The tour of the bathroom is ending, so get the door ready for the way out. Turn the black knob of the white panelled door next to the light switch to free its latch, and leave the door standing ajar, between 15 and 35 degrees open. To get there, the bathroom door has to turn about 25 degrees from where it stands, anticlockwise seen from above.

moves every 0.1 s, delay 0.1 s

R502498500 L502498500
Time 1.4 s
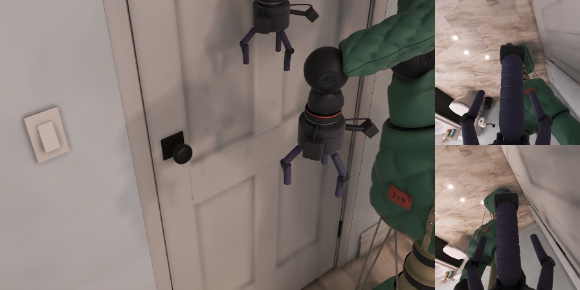C537 R522645520500600500441500581102e598565560 L539667437500600500441500581102e620574433

R500501497502500502500 L502498499
R496506494505500504500 L503498497
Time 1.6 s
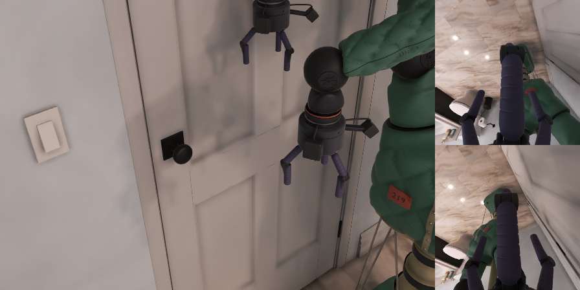C537 R522645520500600500441500581102e598565560 L539667437500600500441500581102e620574433

R491514488510500507500 L506499493
R485521482514500510500 L509499489
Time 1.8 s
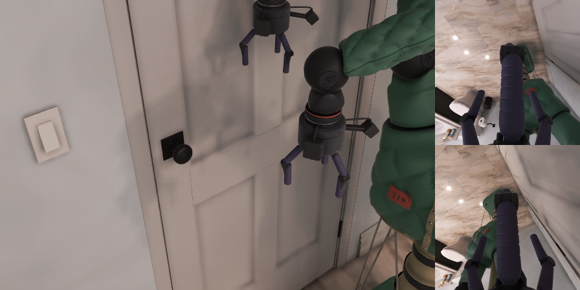C537 R521647518497600505442494581102e596565559 L539667436500600500441500581102e621574432

R482526478517500512500 L512499485
R480528476519500513500 L514499481
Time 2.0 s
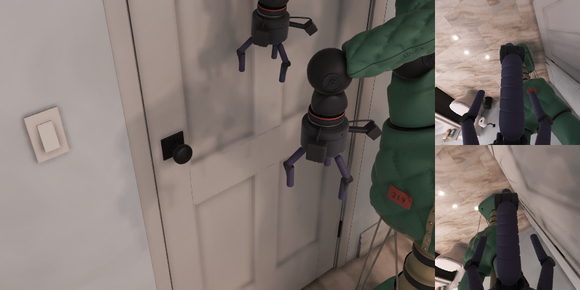C537 R518651515490599514442483580102e591566556 L541667434500600500441500581102e622574431

R479528477519500514500 L516498477
R479527477520500514500 L518498475
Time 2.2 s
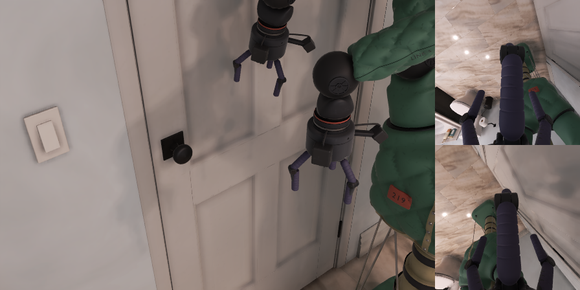C537 R513657510481594527445467576102e585567551 L544667429500600500441500581102e625573430

R479527477519499514500 L521498472
R479527477520499514500 L522498470
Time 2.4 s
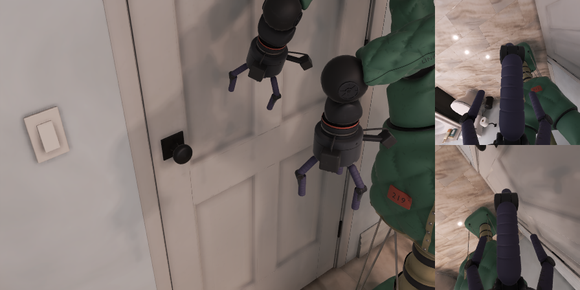C537 R511661507475590535447457573102e579569545 L546667426500600500441500581102e627572428

R479528477519499514500 L523499468
R479528478519500514500 L524498467
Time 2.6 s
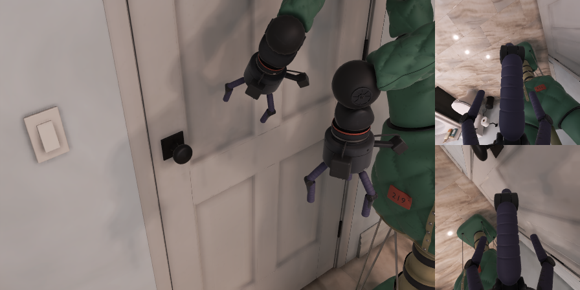C537 R506667502466582547452442566102e573572537 L551667420500600500441500581102e631572426

R478527479519500514500 L524499466
R478527480520500514500 L524498466
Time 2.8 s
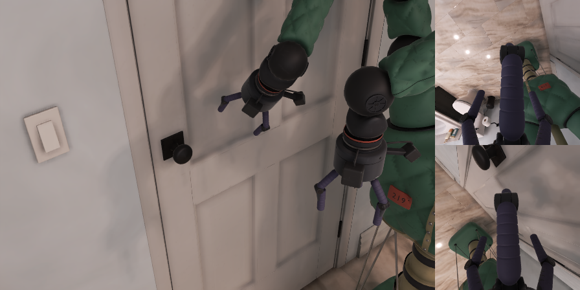C537 R502672498460573555457432559102e567576528 L555667414500600500441500581102e634571424

R477527480520500514500 L524499467
R476528480520499514500 L524499468
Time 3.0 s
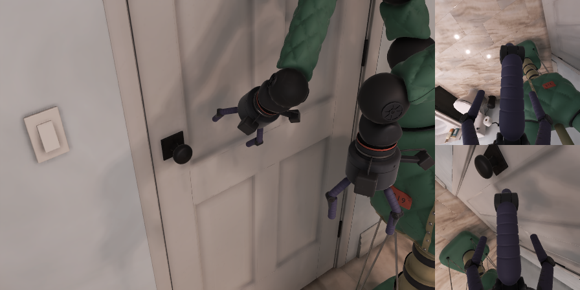C537 R499675495456566561461425553102e562582518 L558667410500600500441500581102e638571422

R475527482519499514500 L523498469
R475528484519499514500 L522498471
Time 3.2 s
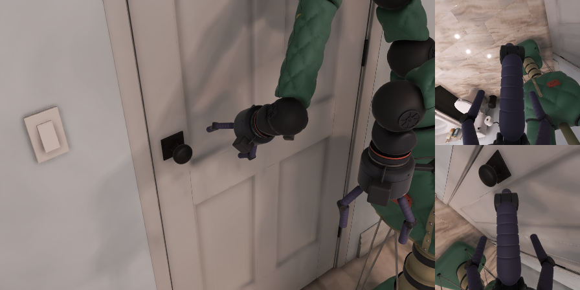C537 R494681491450552569470415542102e556589509 L563667403500600500441500581102e641571420

R474527486519500514500 L520498473
R472527488520500513500 L518498475
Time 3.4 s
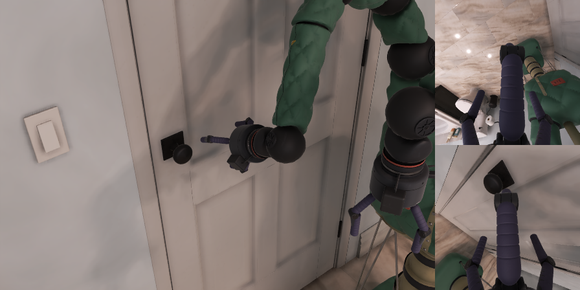C537 R491685489447543573475410535102e552598502 L565667400500600500441500581102e644570419

R470526492520500513500 L515499478
R468525497520500513500 L513498482
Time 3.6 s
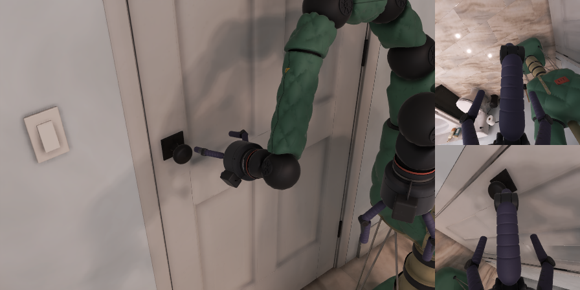C537 R485691486444527578484404522102e548608495 L569667395500600500441500581102e645570418

R467521505520499514500 L510498487
R466517514520499514500 L508498491
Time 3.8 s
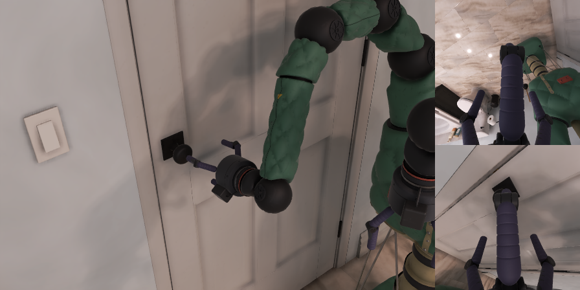C537 R480694486442517580490401514102e544619491 L570667393500600500441500581102e647570418

R468511524516499511500
R471505532 L503499499
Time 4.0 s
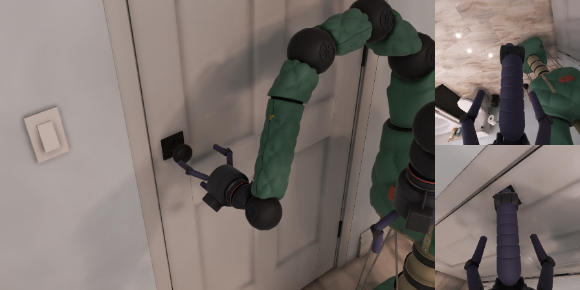C537 R475696489441504581498400504102e540628490 L571667392500600500441500581102e647570417

R475500535
R479499533
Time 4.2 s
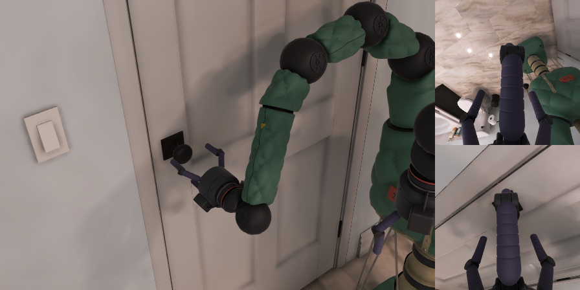C537 R470697494441500581500400501102e537630494 L571667392500600500441500581102e647570417

R483499527
R487499520
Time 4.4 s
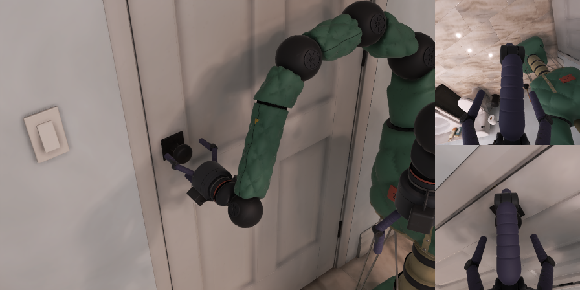C537 R466697500441500581500400500102e536630497 L571667392500600500441500581102e647570417

R492498514
L501498500
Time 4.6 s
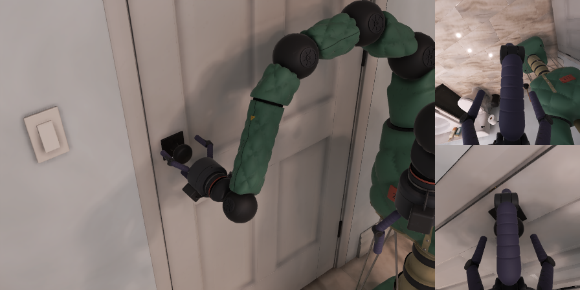C537 R464697502441500581500400500102e535630499 L571667392500600500441500581102e647570417

hold
hold
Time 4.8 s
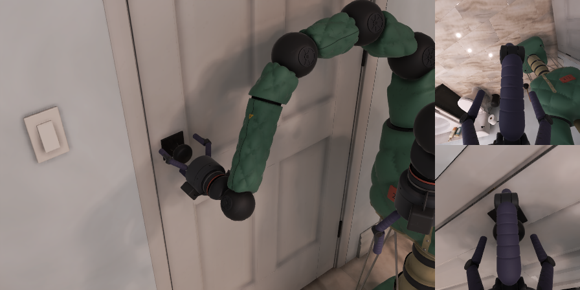C537 R464697502441500581500400500102e535630499 L571667392500600500441500581102e647570417

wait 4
R502497500 L502498501
hold
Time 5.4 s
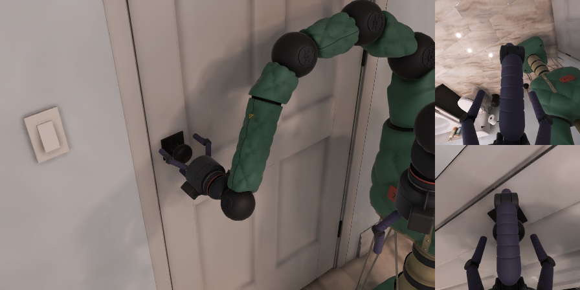C537 R464697502441500581500400500102e535630499 L571667392500600500441500581102e647570417

hold
L502498501
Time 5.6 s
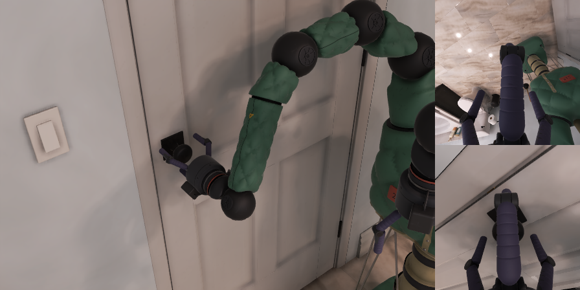C537 R464697502441500580500400500102e535630499 L571667392500600500441500581102e648570417

R501498501
hold
R501498501500500500460
R501499502500500500460
R501500503500500500460
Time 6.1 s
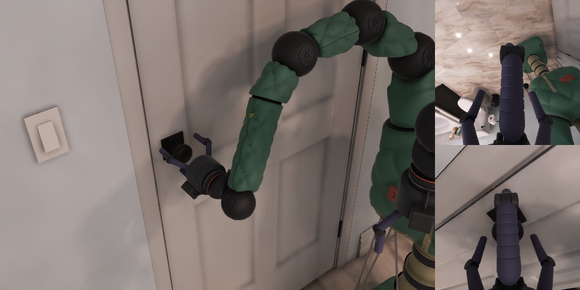C537 R464697502441500580500400500102e535629499 L571667392500600500441500581102e648570417

R502500504
hold
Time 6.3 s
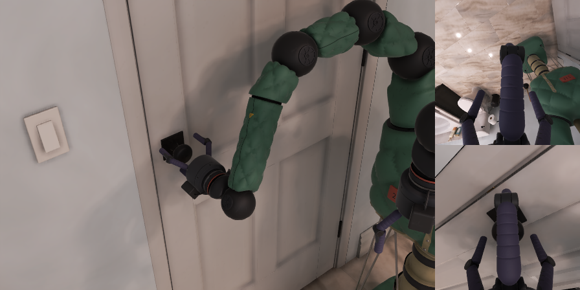C537 R464697503441500580500400500096e535630500 L571667392500600500441500581102e648570417

R502498502500500500460
R501498501500500500460
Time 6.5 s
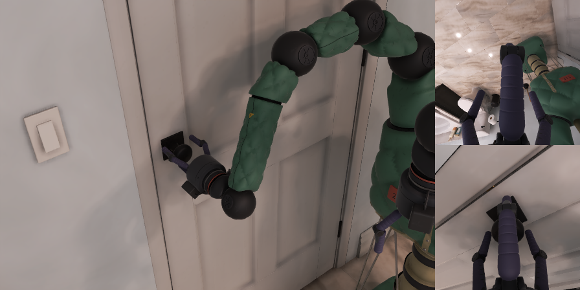C537 R464697503441500580500400500060e535629500 L571667392500600500441500581102e648570417

R501498500500500500460
R500498501500500501490
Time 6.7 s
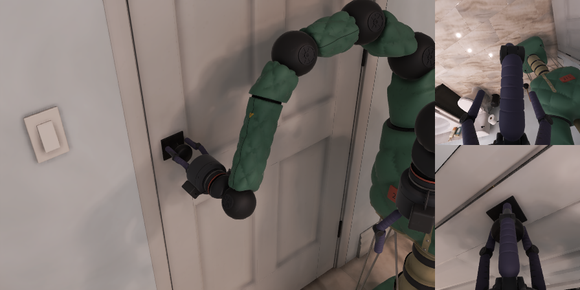C537 R465697503441500580500400500053e535629500 L571667392500600500441500581102e648570417

R501498501500500501490
R501498501500500501490
R501498500495500508500
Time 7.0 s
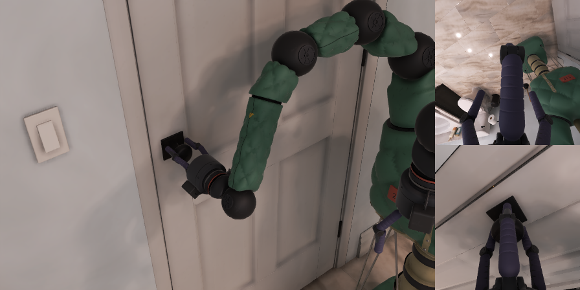C537 R464697503441500580500400500052e535629500 L571667392500600500441500581102e648570417

R501498500487501520500
R501498500479501531500
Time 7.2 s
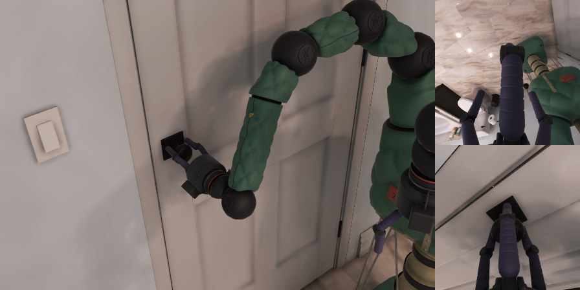C537 R464697503441500581511401508052e535630500 L571667392500600500441500581102e648570417

R501498500475501537500
R501498501474500539500
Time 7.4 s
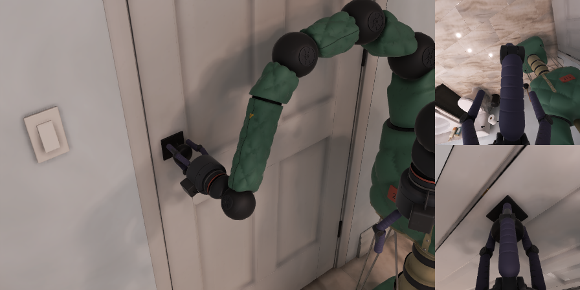C537 R465697503441500581526405519052e535630500 L571667392500600500441500581102e648570417

R501498501473500539500
R502498499478499531500
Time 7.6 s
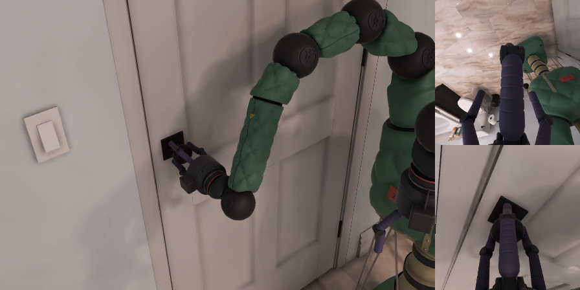C537 R464697503441500581550421536052e536631500 L571667392500600500441500581102e648570417

R504498496486499519500
R509497491494498508500
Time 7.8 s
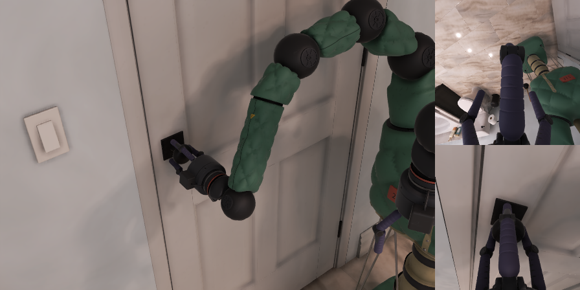C537 R465697503441500580557429542052e536631500 L571667392500600500441500581102e648570417

R514497485498497503500
R521497477499495501500
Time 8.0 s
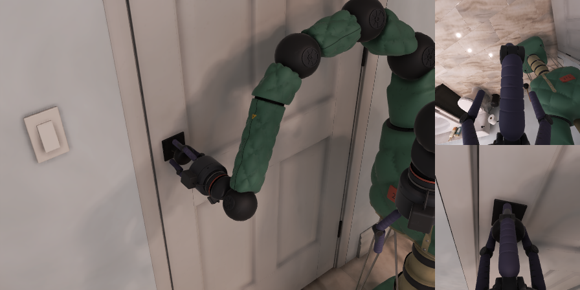C537 R467697500439500579557430544052e537630499 L571667392500600500441500581102e648570417

R527497470499494501500
R533497464502493497500
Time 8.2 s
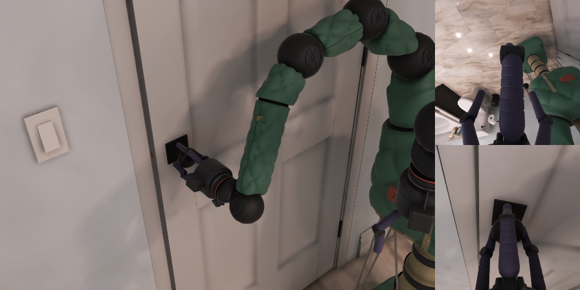C537 R470697497437500578556430545052e539629497 L571667392500600500441500581102e648570417

R538497460507492492500
R541497459511491488500
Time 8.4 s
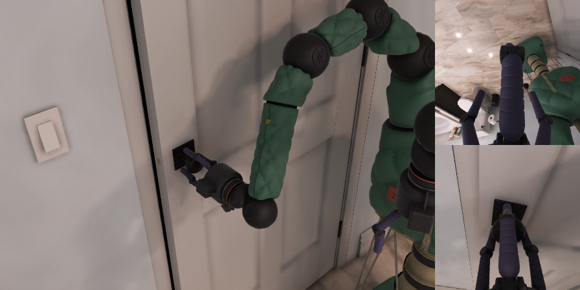C537 R477697488432501574549426546052e542628493 L571667392500600500441500581102e648570418

R543497459513491486500
R544497460514491486500
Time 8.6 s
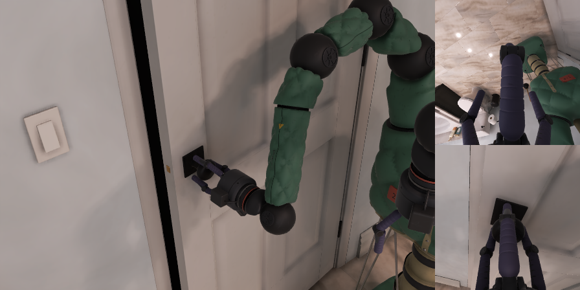C537 R485697481428501570540419542052e546626489 L571667392500600500441500581102e648570418

R545497461515491486500
R546497463516491486500
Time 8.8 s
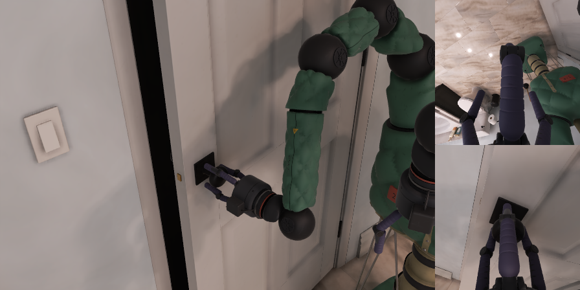C537 R490697476426501567533414538052e550625485 L571667392500600500441500581102e648570417

R547497464517491486500
R548497466517491487500
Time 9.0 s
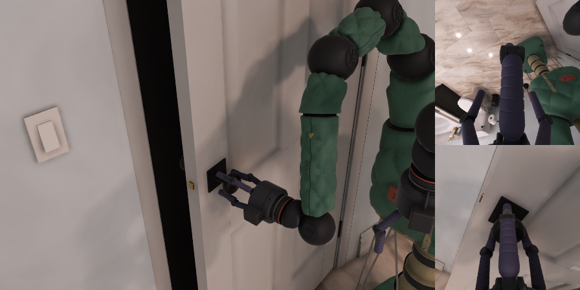C537 R500697469421501562522407529052e554624481 L571667392500600500441500581102e648570417

R549497467517491487500
R548497469517491488500
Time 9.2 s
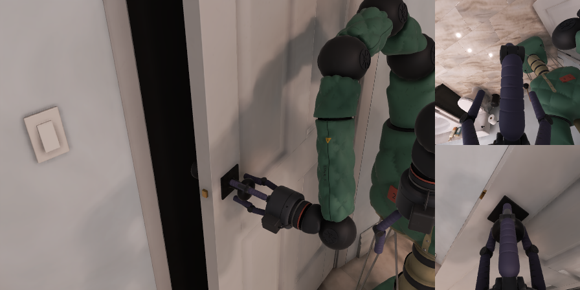C537 R508697463418501557514403521052e559623477 L571667392500600500441500581102e648570417

R546497472517492489500
R541497477515493491500
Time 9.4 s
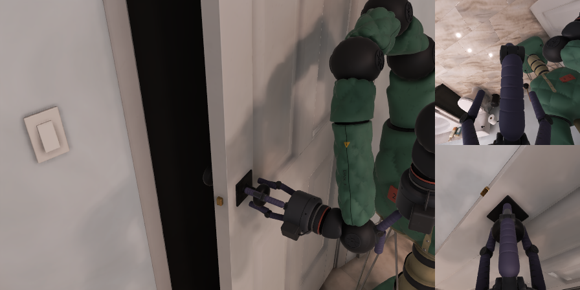C537 R514697459416501554508401514052e564622473 L572667392500600500441500581102e648570417

R534497482512494493500
R525497488509496495500
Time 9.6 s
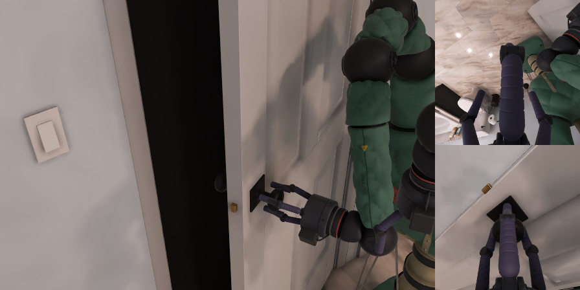C537 R521697456414501551503400507052e569621470 L572667392500600500441500581102e648570417

R517497493507497497500
R509497497
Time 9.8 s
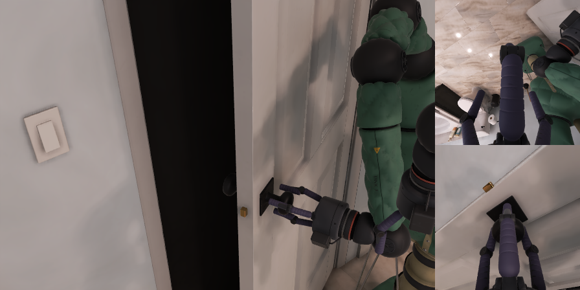C537 R525697454413501548502400504052e572621468 L572667392500600500441500581102e648570417

hold
hold
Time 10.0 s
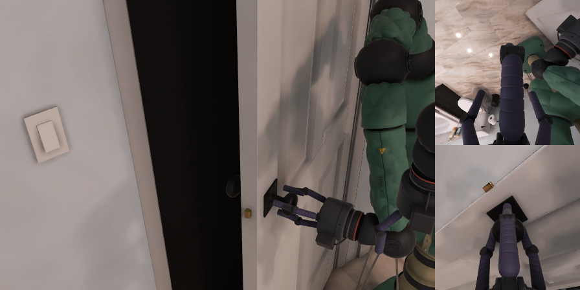C537 R525697454412501548501400504052e572621468 L572667392500600500441500581102e648570417

R501498502504500498540
R501498502504500498540
R501498502504500499540
R501498502504500499540
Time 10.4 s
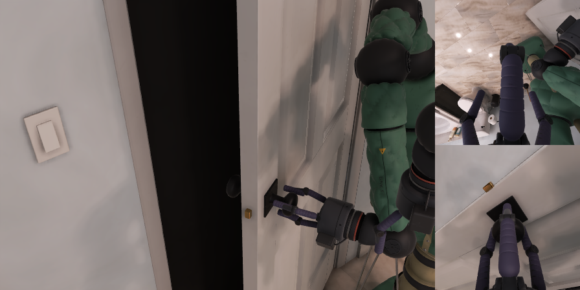C537 R525697454412500548501400503053e572621468 L572667392500600500441500581102e648570417

R501497502504500499540
R500498501503500499540
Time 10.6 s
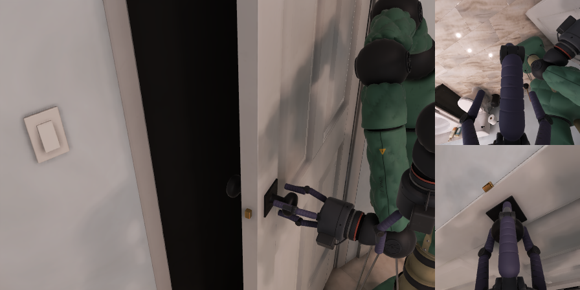C537 R526697454412500548501400501082e572621468 L572667392500600500441500581102e648570417

R500499501501500499529
hold
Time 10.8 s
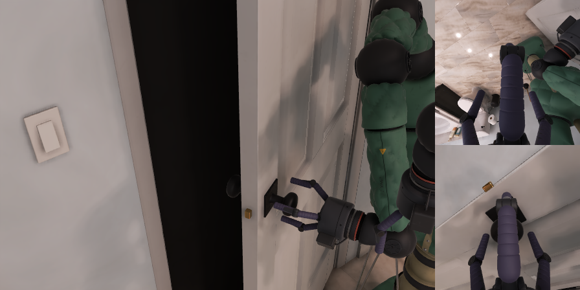C537 R525697454412499548501400500102e572621468 L572667392500600500441500581102e648570417

hold
R508499497
